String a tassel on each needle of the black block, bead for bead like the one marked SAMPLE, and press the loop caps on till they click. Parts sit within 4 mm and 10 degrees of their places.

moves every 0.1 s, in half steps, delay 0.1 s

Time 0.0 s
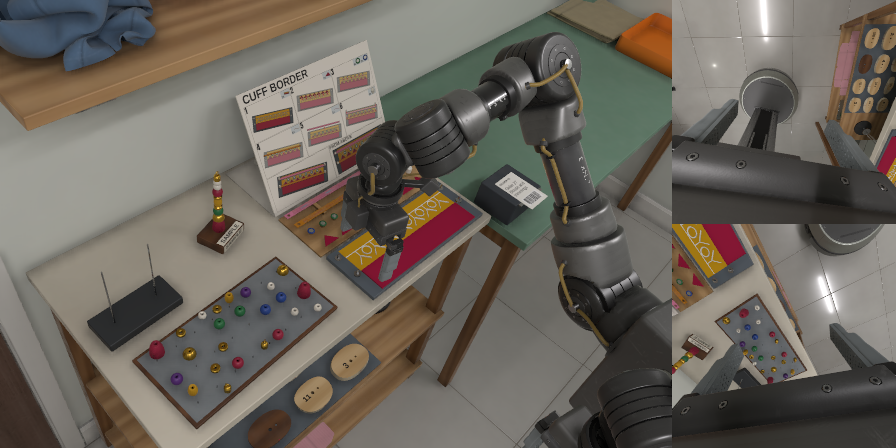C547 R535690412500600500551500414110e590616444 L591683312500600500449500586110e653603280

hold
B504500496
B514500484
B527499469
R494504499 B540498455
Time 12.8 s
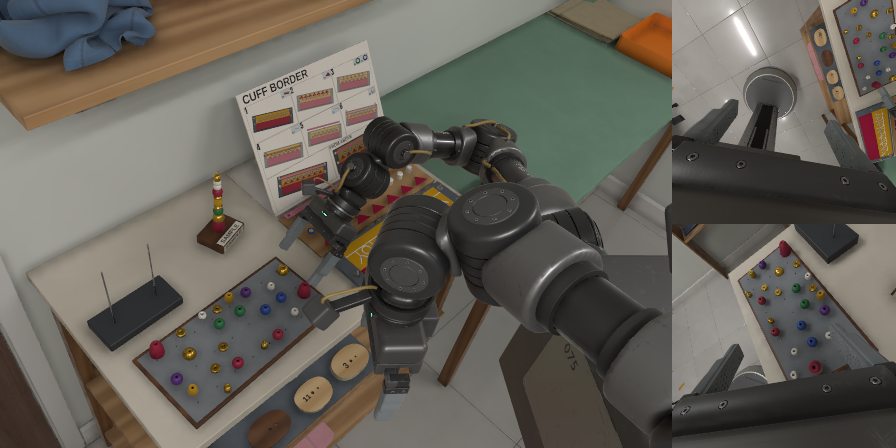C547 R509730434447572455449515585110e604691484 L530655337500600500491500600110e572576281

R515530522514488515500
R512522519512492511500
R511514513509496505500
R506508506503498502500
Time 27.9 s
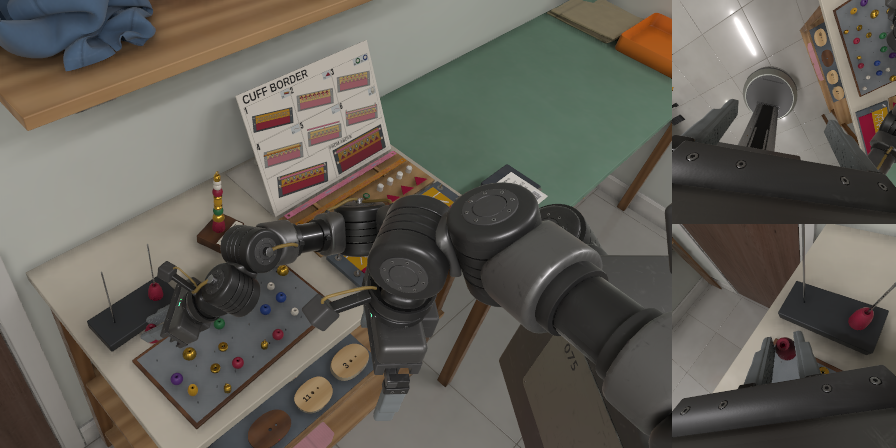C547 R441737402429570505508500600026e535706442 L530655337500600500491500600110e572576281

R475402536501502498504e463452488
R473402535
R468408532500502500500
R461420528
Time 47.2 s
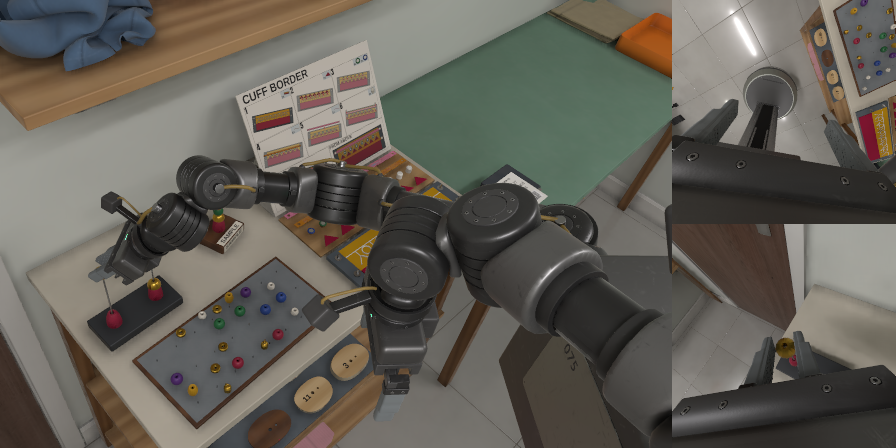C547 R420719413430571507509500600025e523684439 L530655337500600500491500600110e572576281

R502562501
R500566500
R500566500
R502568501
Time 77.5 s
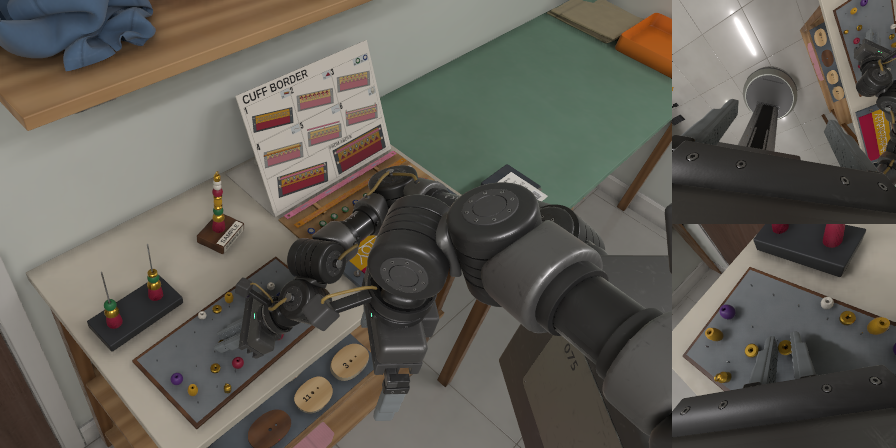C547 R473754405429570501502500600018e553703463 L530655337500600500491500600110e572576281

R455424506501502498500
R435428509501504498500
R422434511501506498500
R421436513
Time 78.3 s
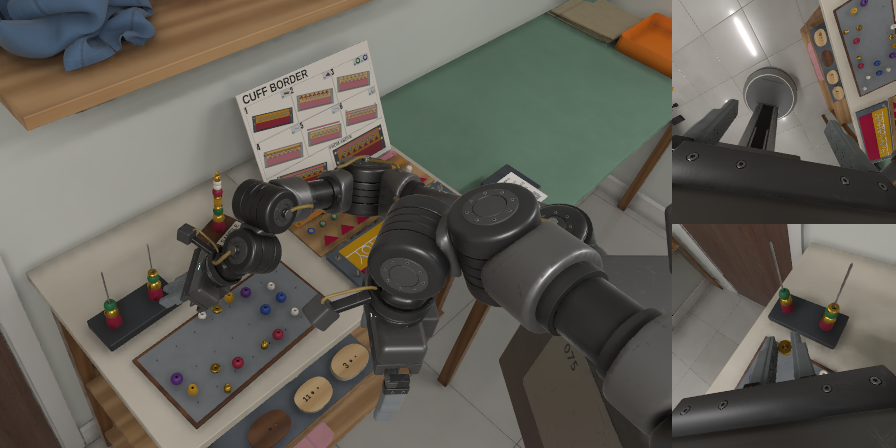C547 R446725409430571505507500600018e532688451 L530655337500600500491500600110e572576281

R425444510502504501500
R428456509
R440472507
R458484506
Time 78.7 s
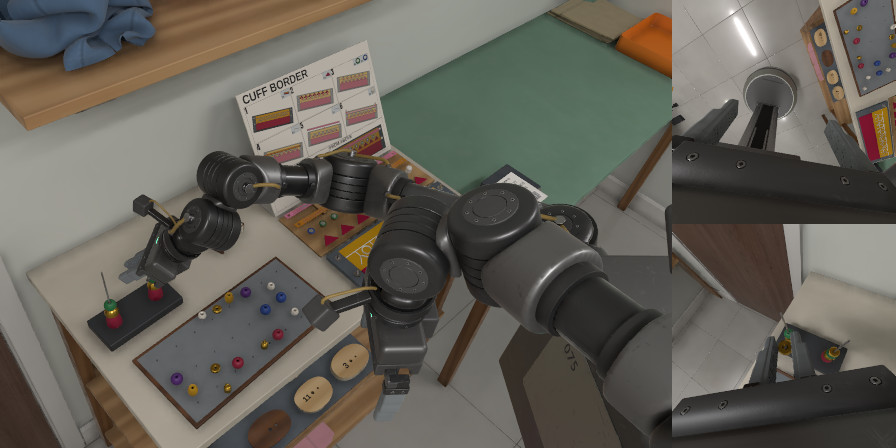C547 R430714412430571507509500600018e525680443 L530655337500600500491500600110e572576281

R480494502
hold
hold
hold
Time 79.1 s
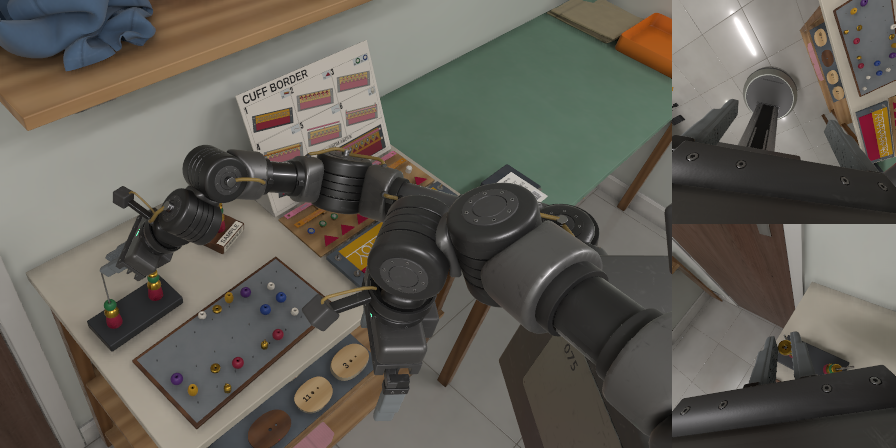C547 R426712412430571507509500600018e524679442 L530655337500600500491500600110e572576281

hold
R487502499
R474504501
R474508501
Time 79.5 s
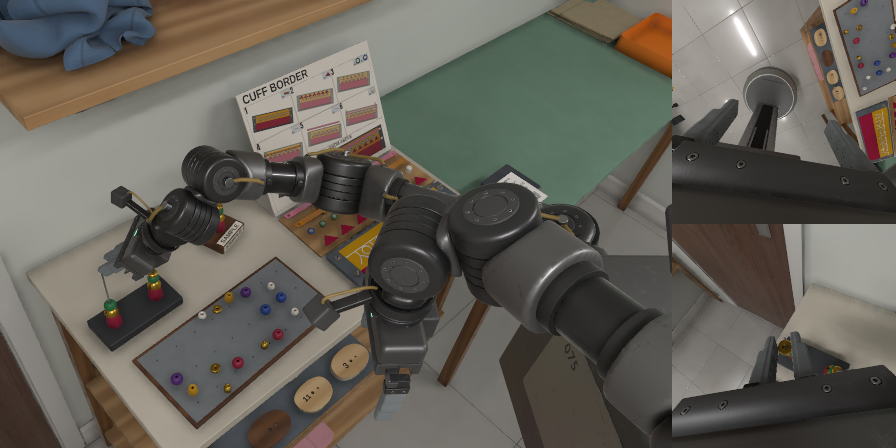C547 R423713413430571507509500600018e523679441 L530655337500600500491500600110e572576281

R479514500499500502500
R488516500
R497520501
R502534501
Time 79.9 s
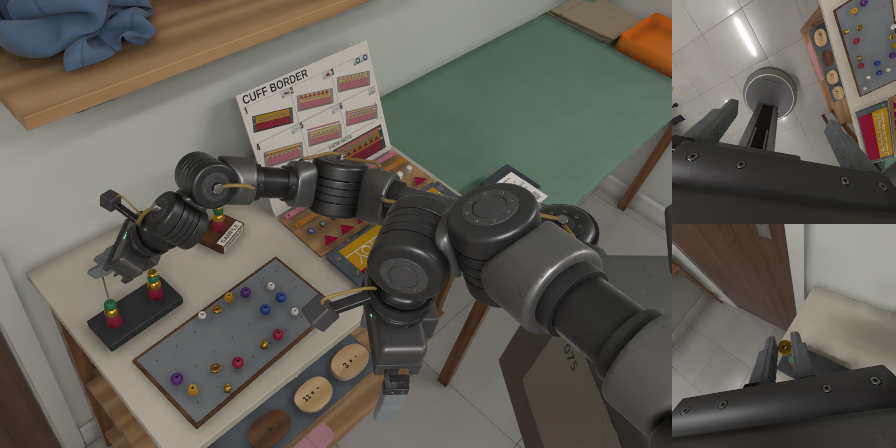C547 R420716413430571507509500600018e522680440 L530655337500600500491500600110e572576281

R502552501
R498562499
R498562499
R500560500
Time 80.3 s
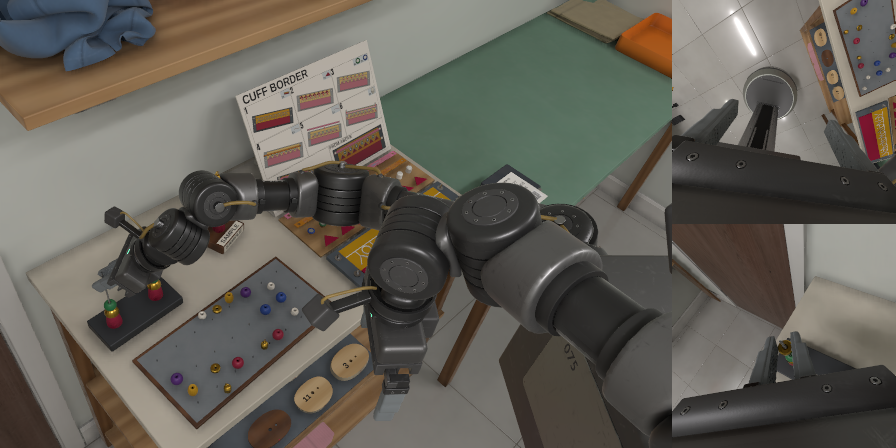C547 R420729413430571507509500600018e524686440 L530655337500600500491500600110e572576281

R502554501
R501538498
R501524498500500500510
R500510500500500500509
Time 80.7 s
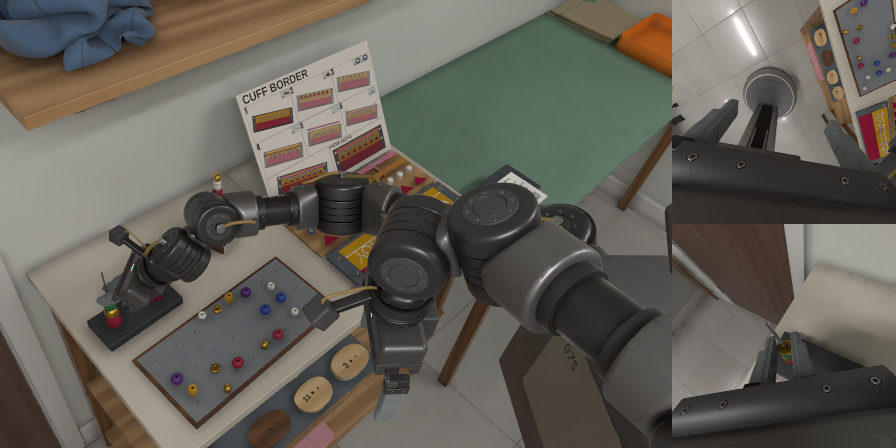C547 R420738413430571506509500600018e525690439 L530655337500600500491500600110e572576281

R502502501
hold
hold
hold
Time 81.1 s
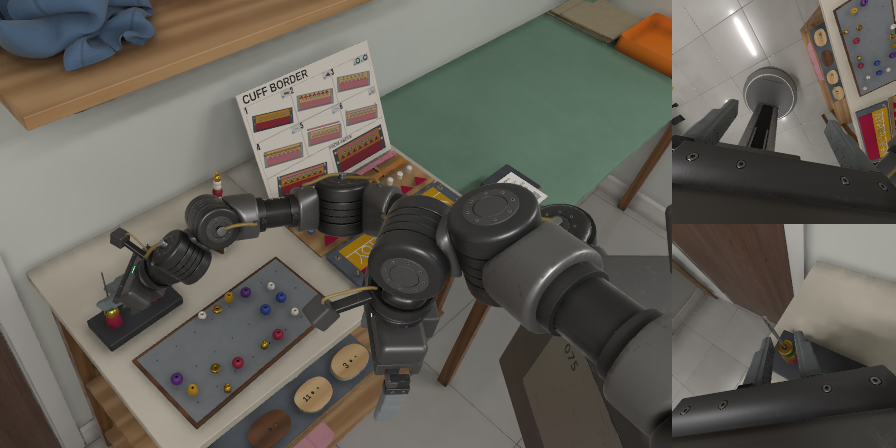C547 R420738413430571506509500600027e526690439 L530655337500600500491500600110e572576281

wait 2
R517494498
R536490498
R563486495
R585482493500496500500
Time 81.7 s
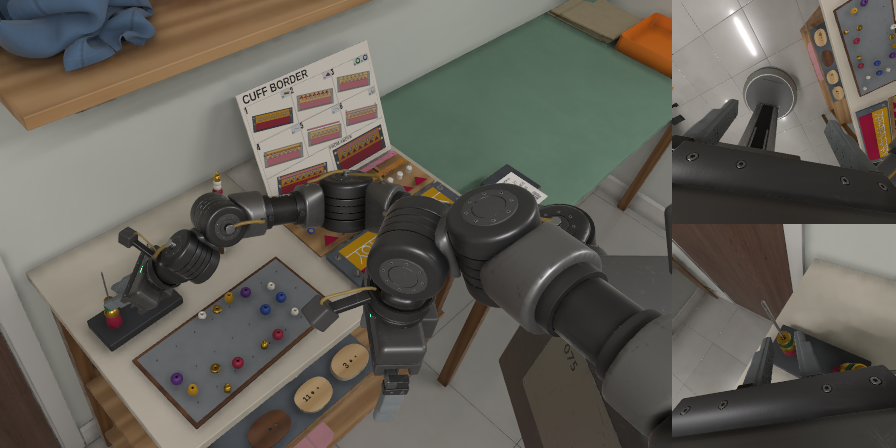C547 R428736412429571507509500600027e529691445 L530655337500600500491500600110e572576281

R596476493500492500500
R602478492501488498500
R601484484501486498500
R596492470499486497500
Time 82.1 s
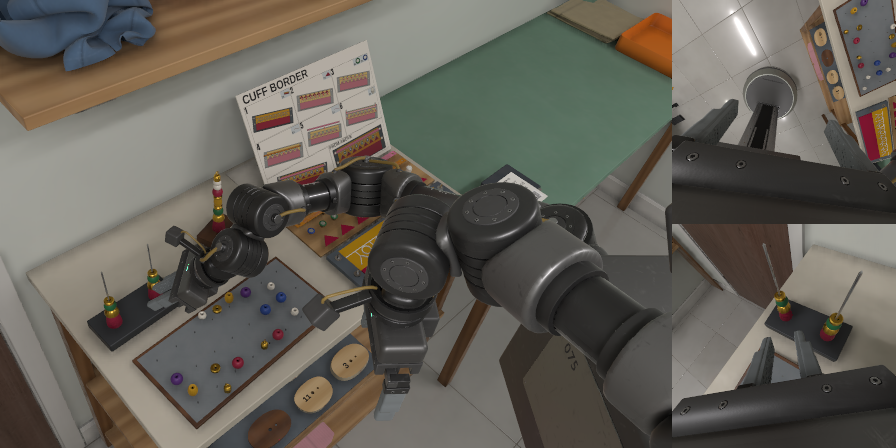C547 R449731410429570501502500600027e539692457 L530655337500600500491500600110e572576281

R578510445499484497500
R557532424501484498500
R533546411500486500500
R514554407498488499500
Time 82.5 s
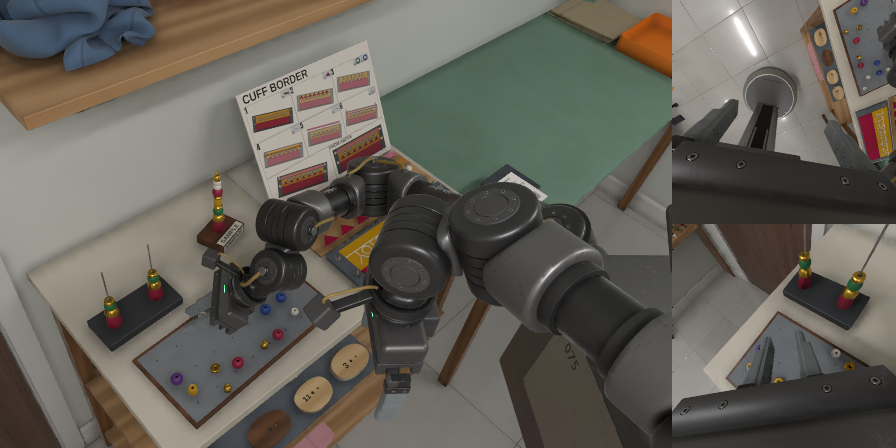C547 R462737395429570494491500600027e540697455 L530655337500600500491500600110e572576281

R506558413498488499500
R507558428500490500500
R505552455
R502540480500498500500
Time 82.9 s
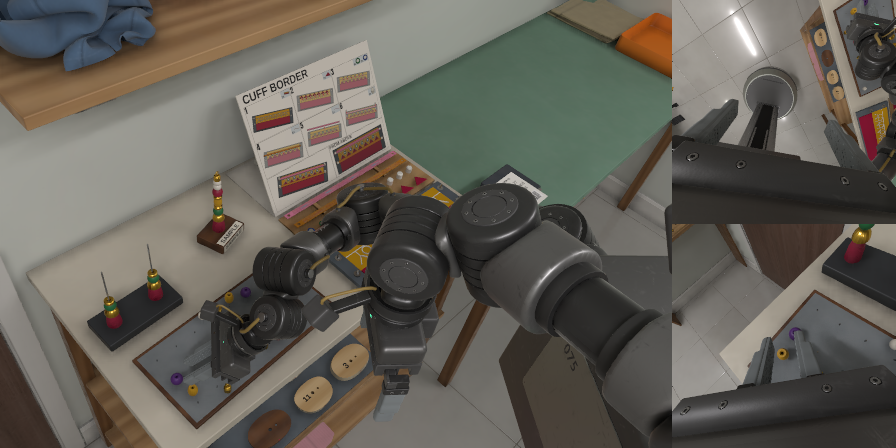C547 R463749380430571489485500599027e539705447 L530655337500600500491500600110e572576281

R500522496
R501506498
hold
hold
R500514500
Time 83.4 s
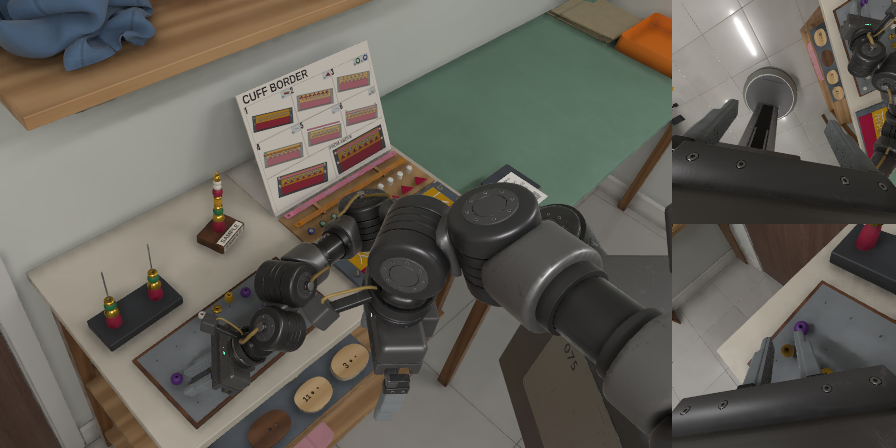C547 R463752379430571489484500599027e540707447 L530655337500600500491500600110e572576281

R500528500
R500532500
R500524500
R500514500
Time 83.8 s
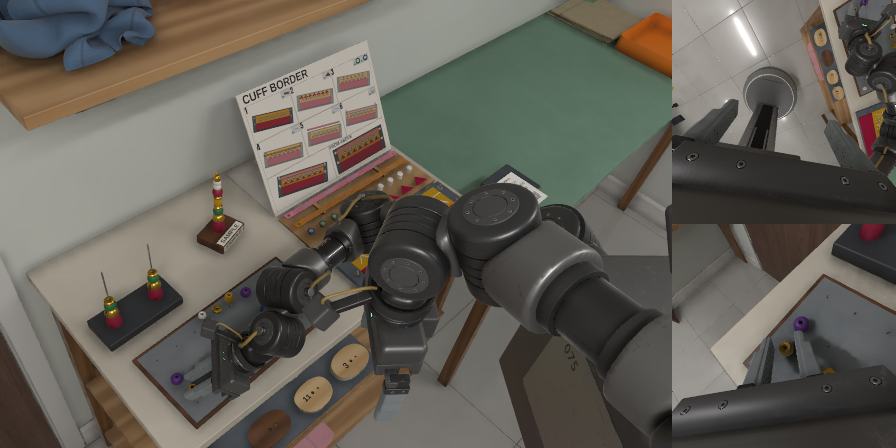C547 R463757380430571489484500599027e542709447 L530655337500600500491500600110e572576281

R500504500
hold
R502500501500500500487
hold
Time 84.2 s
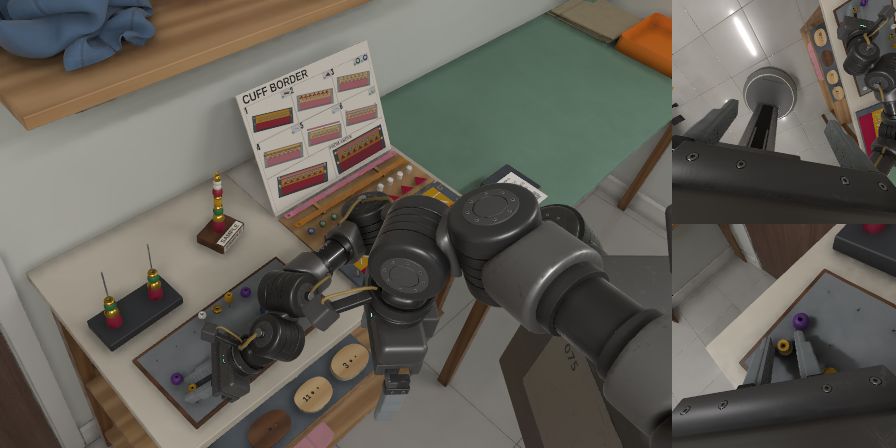C547 R463758380430571489484500599027e542709447 L530655337500600500491500600110e572576281

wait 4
R500500500500500500495
hold
hold
R501484498
R500466500
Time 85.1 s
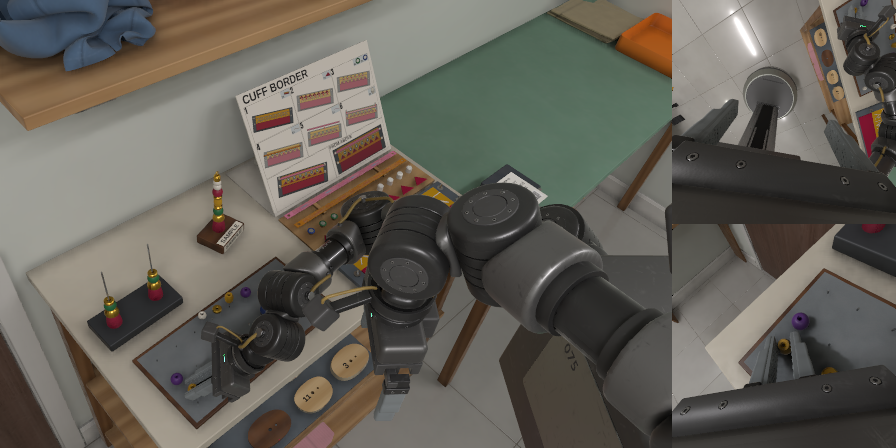C547 R463758380430571489484500599018e542709447 L530655337500600500491500600110e572576281

R497442510500498500500
R493428524
R487430548500496500500
R481438570500494500500
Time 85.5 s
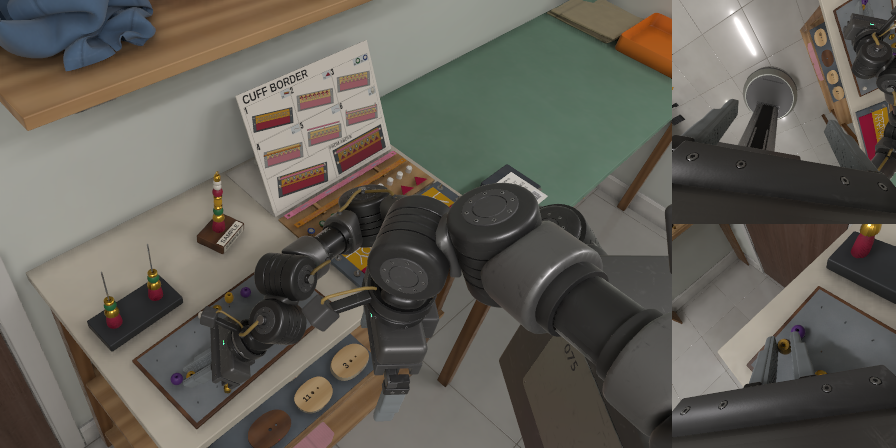C547 R462745383430570488483500599018e540702451 L530655337500600500491500600110e572576281

R478444579500494500500
R477448584501494498500
R477448581500494500500
R477448581500494500500
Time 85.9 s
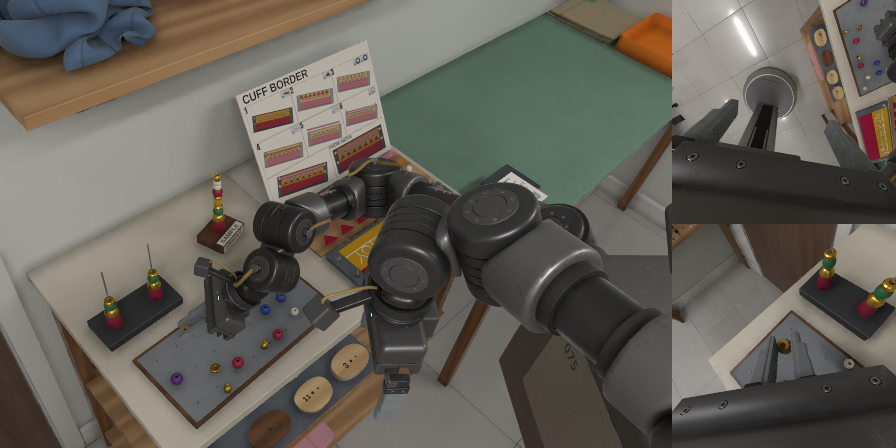C547 R457734400431571485478500598018e544692461 L530655337500600500491500600110e572576281

R477448581500492500500
R477448581500494500500
R478448582500494500500
R477450581500494500500
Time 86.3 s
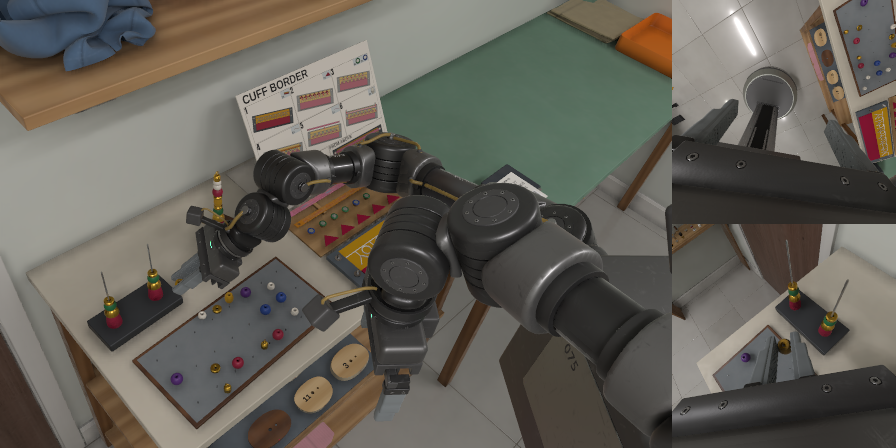C547 R452722418432571481473500596018e548683468 L530655337500600500491500600110e572576281

R471452571500494500500
R465458554500496500500
R463472527500498500500
R466486506
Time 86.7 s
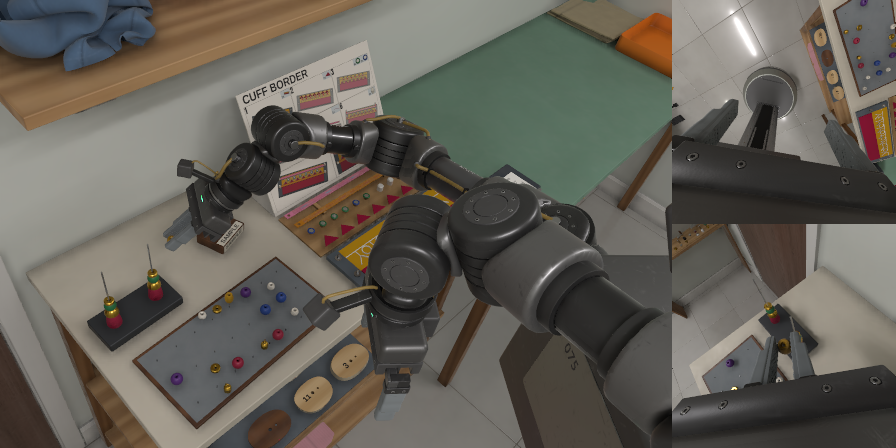C547 R446713432433571478470500595018e547678469 L530655337500600500491500600110e572576281

R480496495
hold
R502500501
hold
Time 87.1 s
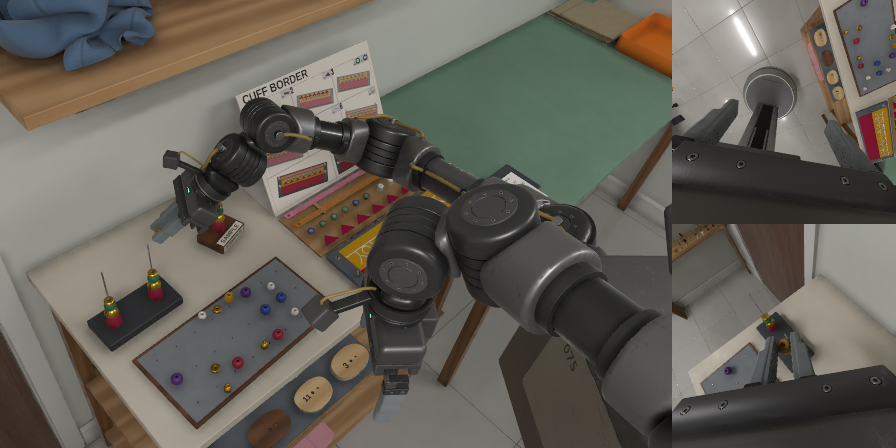C547 R442712431433571478469500595018e544677467 L530655337500600500491500600110e572576281

hold
hold
R485500494
R470504488
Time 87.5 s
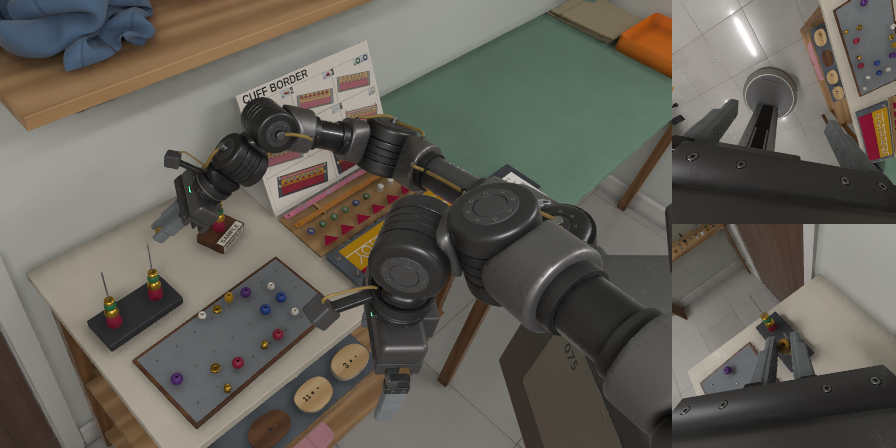C547 R442712432433571478469500595018e544678466 L530655337500600500491500600110e572576281

R470510488
R479516493
R490522497
R499530502
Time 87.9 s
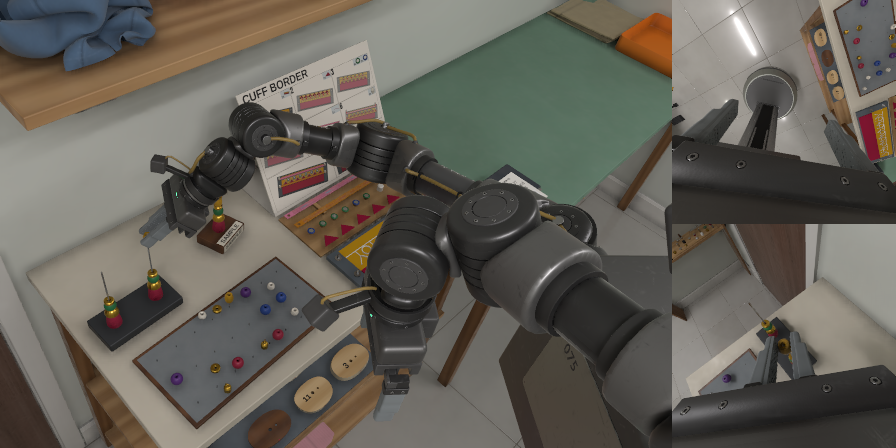C547 R437715430433571478469500595018e540679463 L530655337500600500491500600110e572576281

R502546501
R502562501
R500570500
R500564500
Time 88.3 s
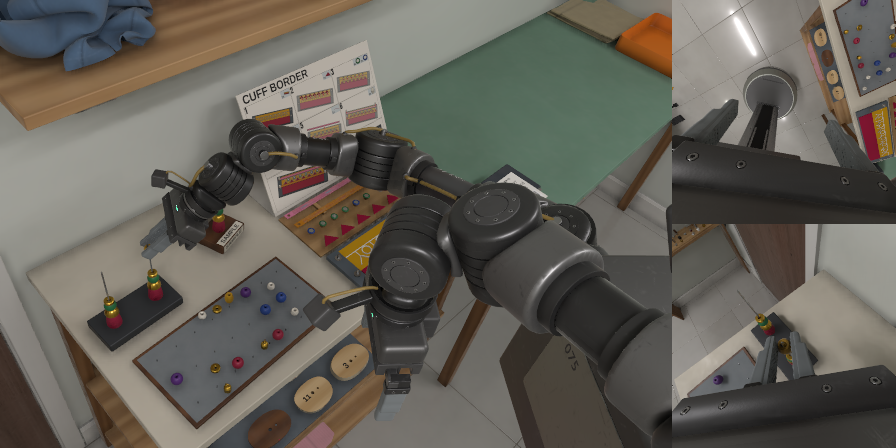C547 R437726430433571478469500595018e542685463 L530655337500600500491500600110e572576281

R500548500
R502530501502500501510
R502514501
R500504500500500500500
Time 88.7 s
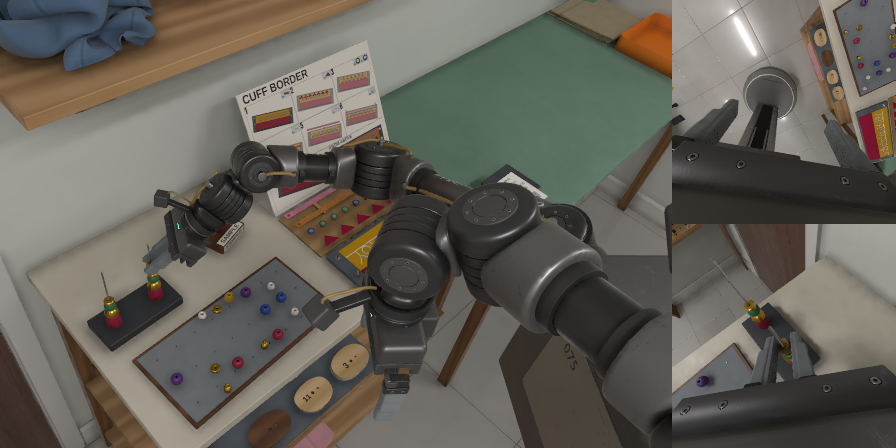C547 R437735430433571478469500595018e543688462 L530655337500600500491500600110e572576281

hold
hold
R501498498
hold
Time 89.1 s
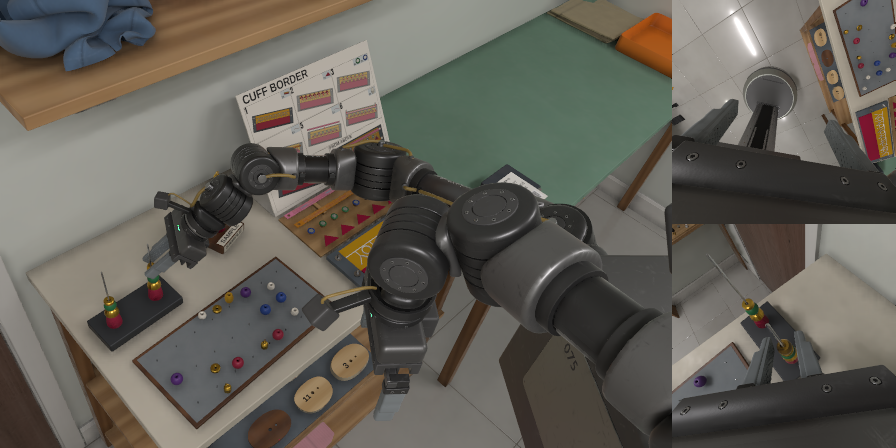C547 R437735430433571478469500595028e543688462 L530655337500600500491500600110e572576281

hold
R500500500
R503500499
R516496504
R532492512
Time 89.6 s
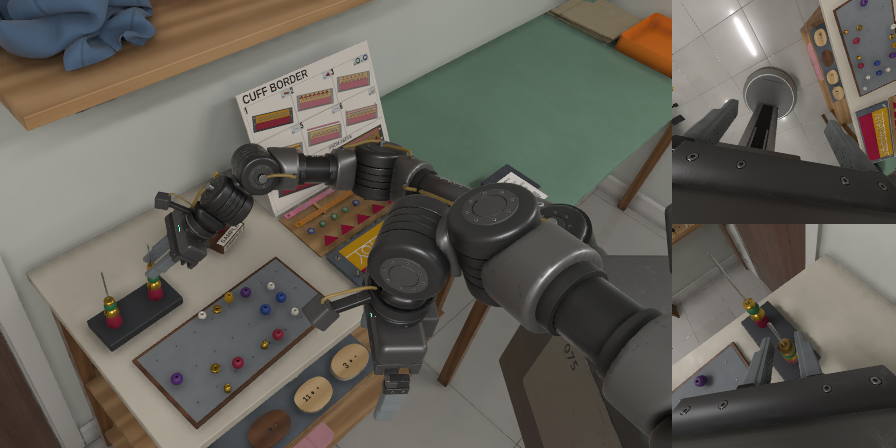C547 R438735430433571478469500595028e544688463 L530655337500600500491500600110e572576281

R559492522500496500500
R578500529500490500500
R585516533500478500500
R585532533500468500500
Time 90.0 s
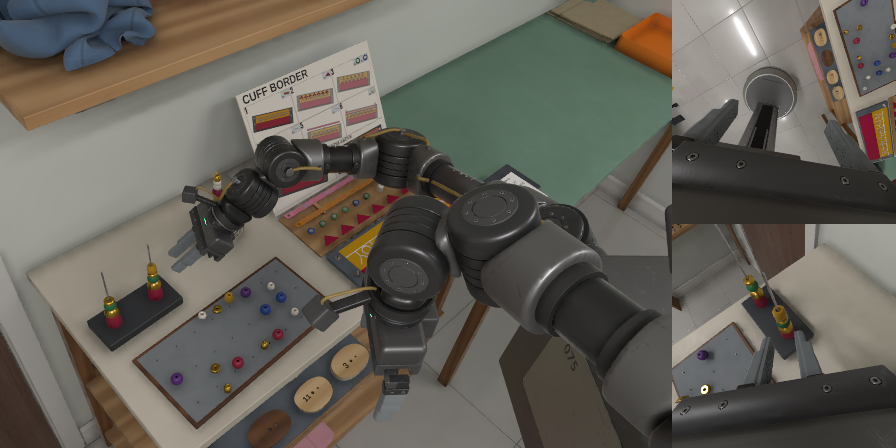C547 R453736436435571474462499592028e557686473 L530655337500600500491500600110e572576281

R584542523498464499500
R580544509498464499500
R569542477499468502500
R552540454499476502500
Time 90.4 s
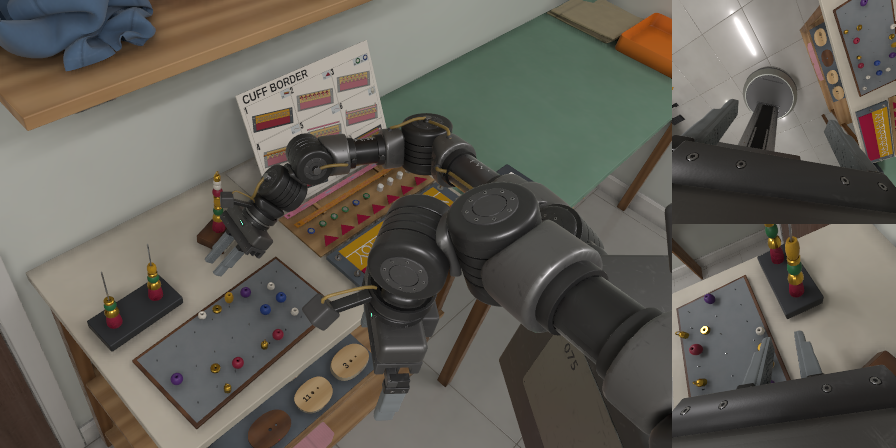C547 R470745437443571458440500580028e569683480 L530655337500600500491500600110e572576281

R528538459500486500500
R512536479
R505524496
hold
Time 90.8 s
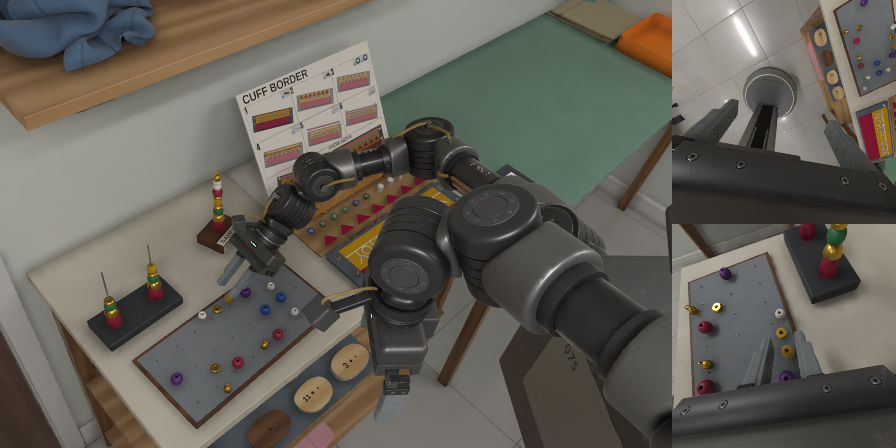C547 R474752431446571454435500576028e569686479 L530655337500600500491500600110e572576281

hold
R501498498
hold
hold
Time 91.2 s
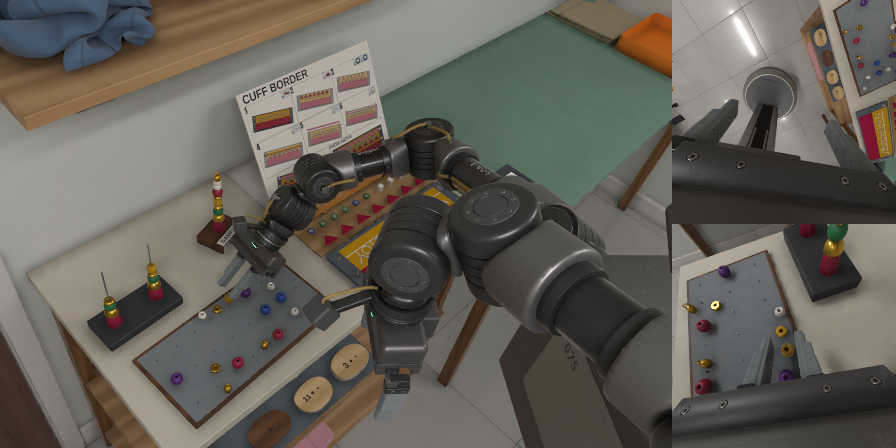C547 R474752431446571454435500576028e569686479 L530655337500600500491500600110e572576281

R500514500
R500528500
R500532500
R500526500
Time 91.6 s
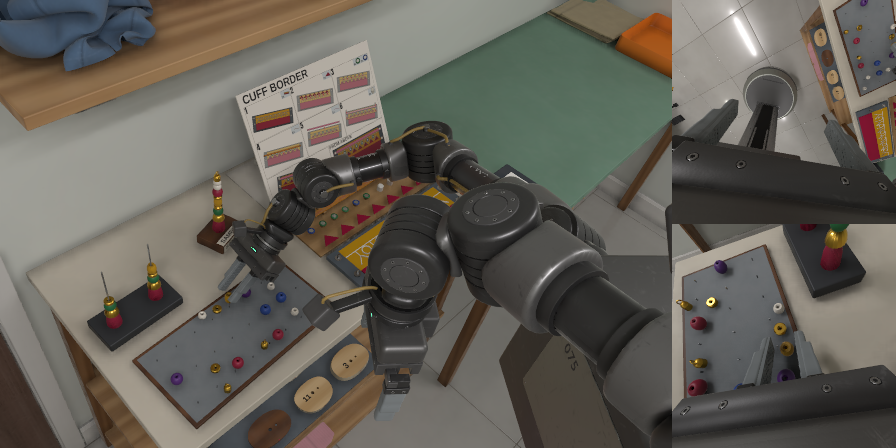C547 R474756431446571454435500576028e569689478 L530655337500600500491500600110e572576281

R501516498500498500500
hold
R500500500
R500498500500500500487
